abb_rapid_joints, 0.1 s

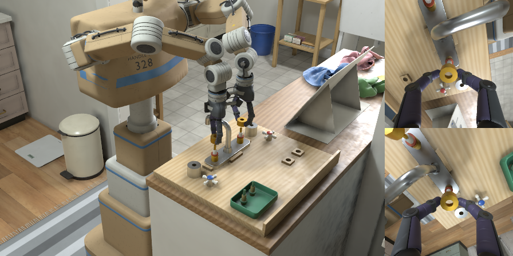R joints 117 -7 -128 71 -57 37 -151, 449 -78 135, 0 0 -100, 79 -62 0, 28, tips 0 -22 146, 0 23 146. L joints 110 -7 -116 63 -74 29 144, 451 72 135, 0 0 -100, -96 28 0, 28, tips 0 22 145, 0 -23 146. Torso joints 545. Base. Camera 1218 -1111 960, -55 65 -52, 76 65 0
T_ROB_R: MoveAbsJ [117.1,-7.3,-128.4,71.3,-57.2,37.4,-151.2], vmax, fine, tool0;
T_ROB_R: g_MoveTo 28.4;
T_ROB_R: Set_thumb [0.0,-21.8,145.7];
T_ROB_R: Set_index [0.0,23.2,146.4];
T_ROB_L: MoveAbsJ [110.1,-7.0,-115.7,62.7,-73.5,29.4,143.6], vmax, fine, tool0;
T_ROB_L: g_MoveTo 28.3;
T_ROB_L: Set_thumb [0.0,22.2,145.3];
T_ROB_L: Set_index [0.0,-22.8,146.1];
Set_torso [545.1];
Set_base [0.0,0.0,0.0];

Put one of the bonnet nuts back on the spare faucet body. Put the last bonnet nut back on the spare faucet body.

T_ROB_R: MoveAbsJ [117.0,-7.2,-128.3,71.6,-57.2,37.0,-151.0], vmax, fine, tool0;
T_ROB_R: g_MoveTo 13.7;
T_ROB_R: Set_thumb [0.0,-0.6,137.1];
T_ROB_R: Set_index [0.0,-8.4,132.5];
T_ROB_L: MoveAbsJ [109.9,-6.9,-115.6,62.9,-73.5,29.1,143.8], vmax, fine, tool0;
T_ROB_L: g_MoveTo 13.8;
T_ROB_L: Set_thumb [0.0,1.6,136.6];
T_ROB_L: Set_index [0.0,7.4,132.3];
